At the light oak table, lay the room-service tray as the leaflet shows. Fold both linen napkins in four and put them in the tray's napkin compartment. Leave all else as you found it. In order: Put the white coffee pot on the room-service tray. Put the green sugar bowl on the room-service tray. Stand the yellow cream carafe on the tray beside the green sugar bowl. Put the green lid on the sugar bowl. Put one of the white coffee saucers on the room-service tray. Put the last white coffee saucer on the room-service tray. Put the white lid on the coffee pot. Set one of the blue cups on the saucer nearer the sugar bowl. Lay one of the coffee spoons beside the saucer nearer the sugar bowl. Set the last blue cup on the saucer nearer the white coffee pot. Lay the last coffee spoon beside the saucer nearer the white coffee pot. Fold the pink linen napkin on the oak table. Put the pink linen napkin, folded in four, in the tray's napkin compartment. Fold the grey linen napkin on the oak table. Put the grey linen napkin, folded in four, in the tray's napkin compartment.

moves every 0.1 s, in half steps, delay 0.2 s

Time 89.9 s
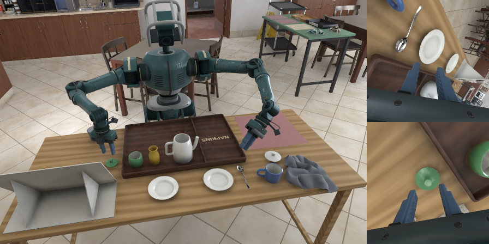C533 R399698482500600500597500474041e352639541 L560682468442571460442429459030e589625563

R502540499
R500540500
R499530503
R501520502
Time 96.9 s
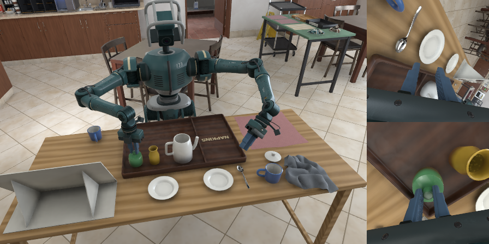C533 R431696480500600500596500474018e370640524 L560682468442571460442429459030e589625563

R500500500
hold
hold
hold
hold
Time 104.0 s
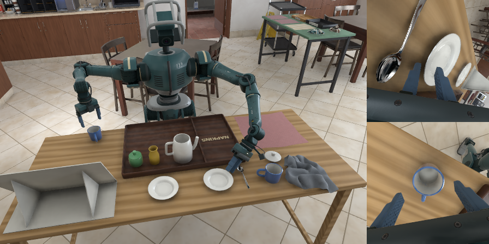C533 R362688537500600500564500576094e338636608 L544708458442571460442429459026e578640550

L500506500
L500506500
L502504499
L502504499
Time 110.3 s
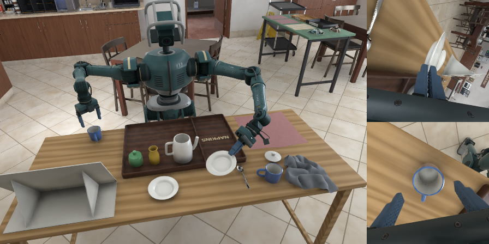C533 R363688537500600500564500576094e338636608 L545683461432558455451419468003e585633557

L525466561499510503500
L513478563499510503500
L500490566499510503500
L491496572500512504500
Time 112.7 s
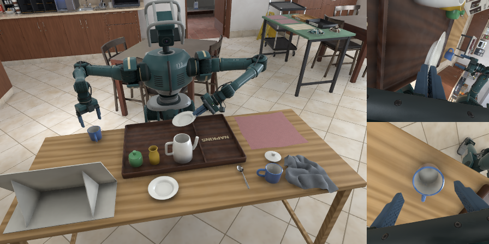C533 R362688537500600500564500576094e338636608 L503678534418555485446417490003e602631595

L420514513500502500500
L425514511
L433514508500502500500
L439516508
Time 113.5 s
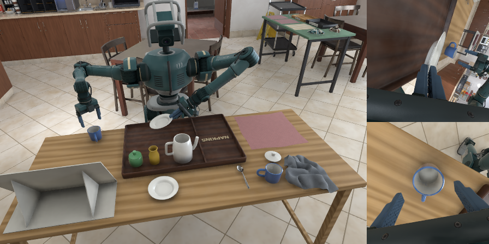C533 R362688537500600500564500576094e338636608 L472685540418556487445417491003e576607556

L448524505
L450526504
L452526503
L456526502e427510472
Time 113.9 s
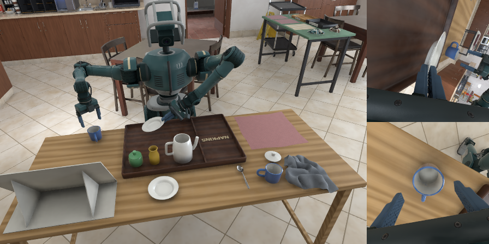C533 R362688537500600500564500576094e338636608 L460690540418556487445417491003e556602545

L460526502e436512477
L466524500e451518482
L474520499e467518487
L482512498e479514491
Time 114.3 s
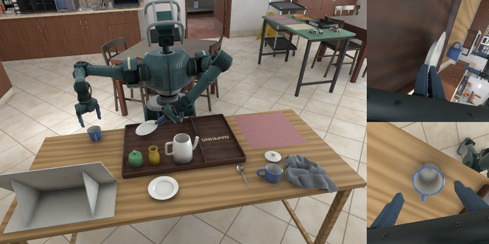C533 R362688537500600500564500576094e338636608 L451696541418556487445417491003e540605538

L492506501
L498502501
hold
hold
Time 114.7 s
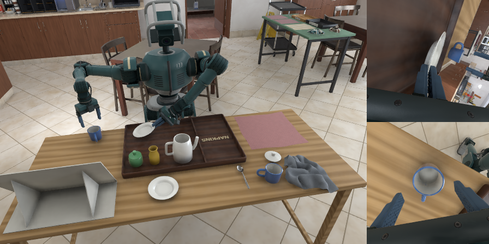C533 R362688537500600500564500576094e338636608 L447699540418556487445417491003e535607536

L500498500500500500505
L497502499
L496508500
L495510498
L497510497
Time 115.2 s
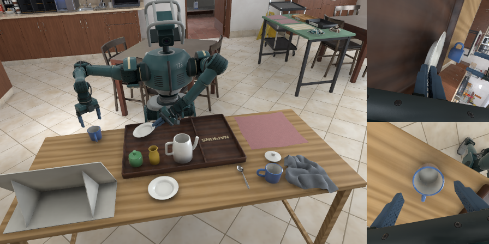C533 R362688537500600500564500576094e338636608 L447699540418556487445417491003e535608536

L497510497
L497510499
L497510499
L499510498
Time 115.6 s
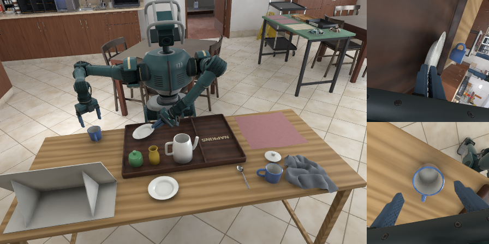C533 R362688537500600500564500576094e338636608 L446701540418556487445417491003e534610535

L500510500500498500500
L500512500
L499514498
L497514499
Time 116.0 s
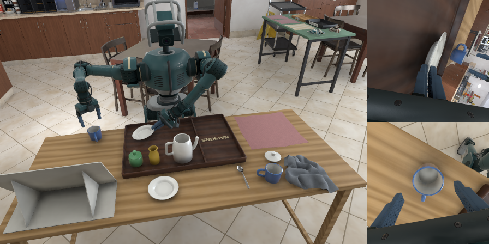C533 R363688537500600500564500576094e338636608 L446703540417555487446416491003e534613534

L497514499501500497505
L497514499e499510496
L500512500e501510497
L500512500500500496505e499508498
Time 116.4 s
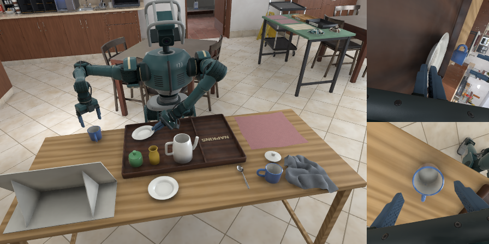C533 R363688537500600500564500576094e338636608 L446705540417554486446416491004e534615533

L500512500e499508498
L498510501e497506499
L500510500501500497505e493504498
L500510500e493502498
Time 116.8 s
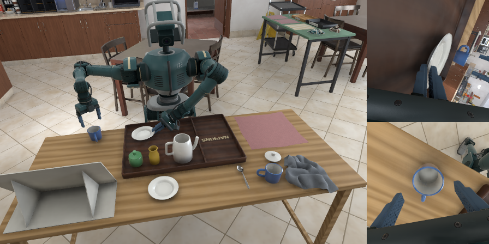C533 R363688537500600500564500576094e338636608 L446707540417555486446416491005e535618533

L500510500e499504498
L500510500e504508499
L500508500501500497505e504508499
Le502506499
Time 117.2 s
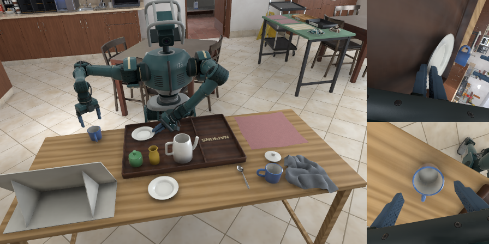C533 R363688537500600500564500576094e338636608 L446709540417555487446416491006e536620532

L500500500500500500500e500498500
L498500501499500498500e487490501
hold
hold
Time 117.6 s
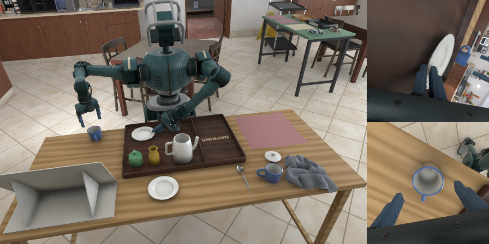C533 R362688537500600500564500576094e338636608 L446709539417554487447416491006e538622532

hold
hold
L498502501500500496500
L498498501500500496511
L498496501
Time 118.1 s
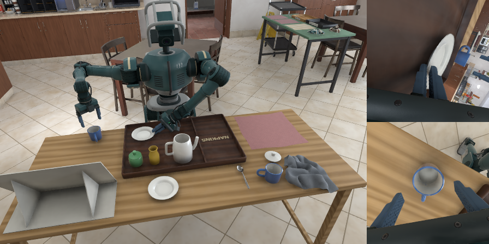C533 R363688537500600500564500576094e338636608 L446709540417554486446416491006e537621532

L497496499
hold
hold
L505500502
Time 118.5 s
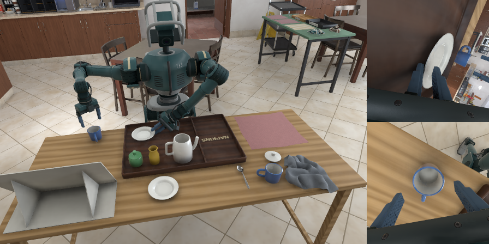C533 R362688537500600500564500576094e338636608 L446708540418556486445417491017e536619533

L511500502
L520500503
L523498504
L526492505e539500507
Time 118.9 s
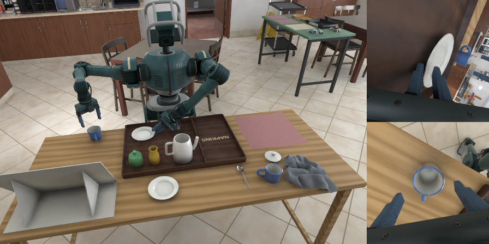C533 R362688537500600500564500576094e338636608 L448708540418556486445417491017e537619533

L525488503e544504509
L516492503
hold
hold
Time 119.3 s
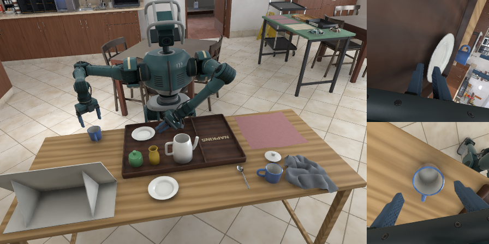C533 R363688537500600500564500576094e338636608 L453706541418556486445417491017e545619534

hold
L513486501500500500503
L529470502501500497506
L543454501501498497500
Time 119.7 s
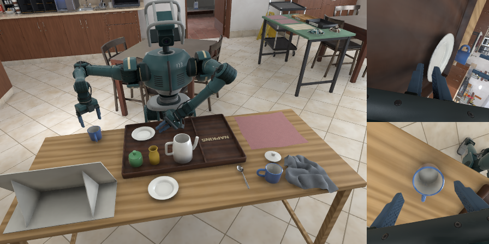C533 R362688537500600500564500576094e338636608 L453706541418556487445417491018e546619535

L553446499501498497503
L561444498501498497500
L564446495500496496500
L567450492500496496500
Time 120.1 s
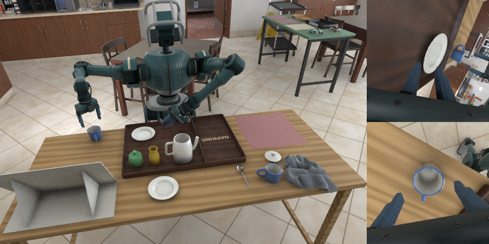C533 R362688537500600500564500576094e338636608 L463695541419557486443418490026e557611541

L571454490501496497500
L581458482503494497500
L586458474502492495500
L589458464500492496500
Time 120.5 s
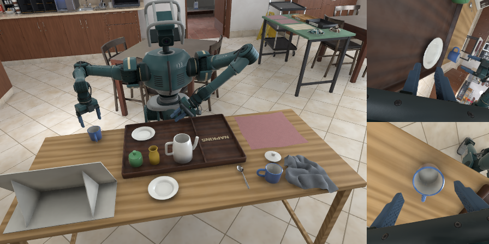C533 R362688537500600500564500576094e338636608 L479685539421560483442420487026e576604558

L591460457500492496500e571548602
L589464451502490495500e555560584
L586470446502488493500e539560562
L576474441502488493500e524552536
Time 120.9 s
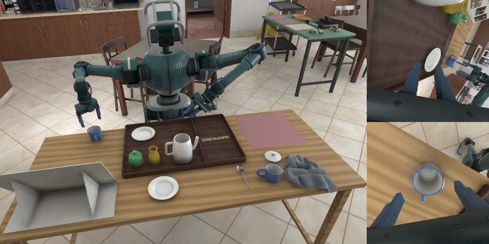C533 R362688537500600500564500576094e338636608 L498676531425562479440422483026e594610581

L565478439502488495500e511536513
L549486437502490495500e501514491
L533492434500490496500e493496475
L517496427501488497500e484484457
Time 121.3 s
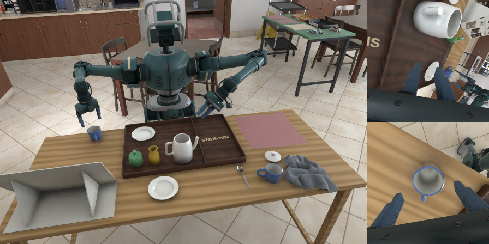C533 R362688537500600500565500576094e338636608 L514670519430566474439425476026e600621590

L508500420501488497500
L502504409500488496500
L498504398500486496500
L496504393501484497500
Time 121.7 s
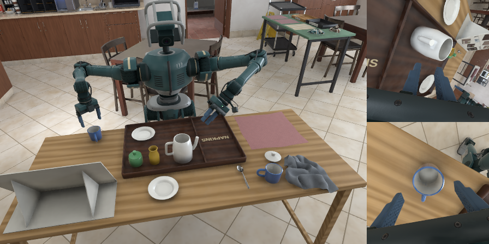C533 R362688537500600500564500576094e338636608 L518670502434568469439427470026e597619582

L493504391501486497500
L490506395501488497500
L488506400499488498500
L484508414499490498500
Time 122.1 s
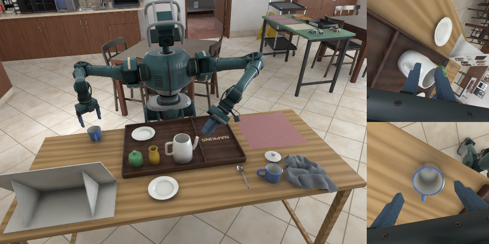C533 R362688537500600500564500576094e338636608 L517671479439570464440429463026e588617565

L481508428499492498500
L477510445
L469512458
L459520466
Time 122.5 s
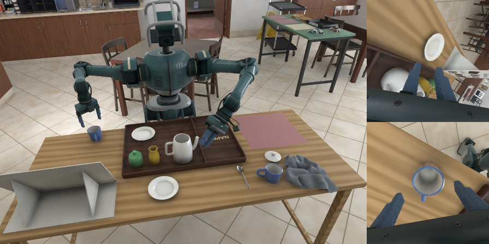C533 R362688537500600500564500576094e338636608 L513672462442571460442429459026e577619552

L450528470e454512464
L442536471e450516465
L438540472e446520465
L437544475
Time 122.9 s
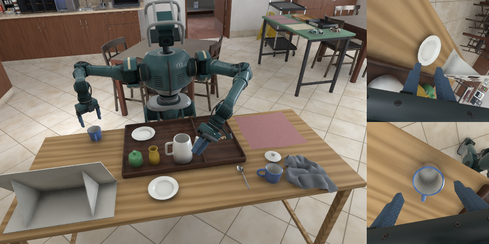C533 R362688537500600500564500576094e338636608 L503677454442571460442429459026e568622544

L440546478
L446548482
L455548487
L467546493
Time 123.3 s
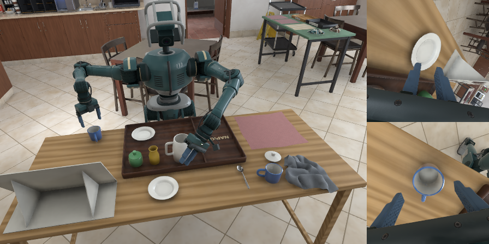C533 R362688537500600500564500576094e338636608 L490687449442571460442429459026e556628536

L480544497
L489544498
L491542499
L494540500
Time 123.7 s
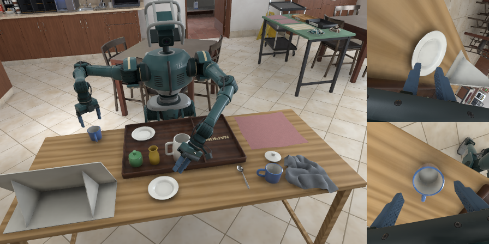C533 R362688537500600500564500576094e338636608 L484697448442571460442429459026e549635533

L496536501
L499528503
L499520503
hold
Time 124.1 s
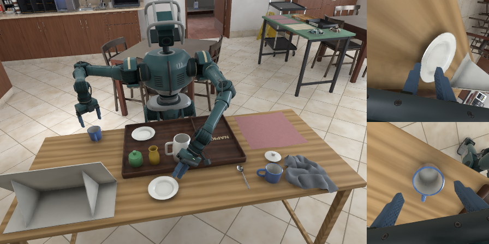C533 R362688537500600500564500576094e338636608 L482705448442571460442429459026e546641533

L500504500
hold
L500500500
hold
hold
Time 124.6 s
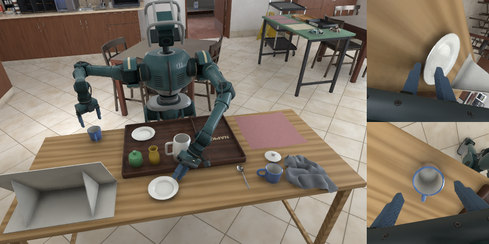C533 R362688537500600500564500576094e338636608 L482707448442571460442429459026e546643533

hold
L500502500
L500504500
L500506500
L500506500
L500506500
L500504500
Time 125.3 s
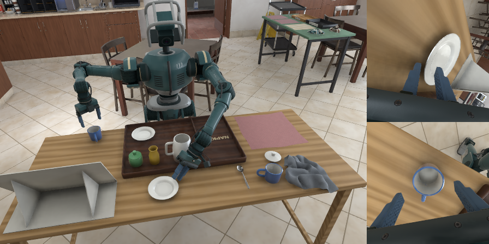C533 R362688537500600500564500576094e338636608 L483708448442571460442429459026e546643533

L500504500
L500504500
L500506500
L500504500
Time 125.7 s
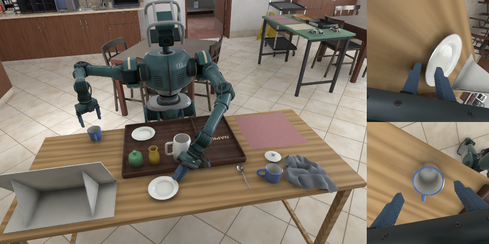C533 R362688537500600500564500576094e338636608 L483709448442571460442429459026e546644533

L500504500
L500500500
hold
hold
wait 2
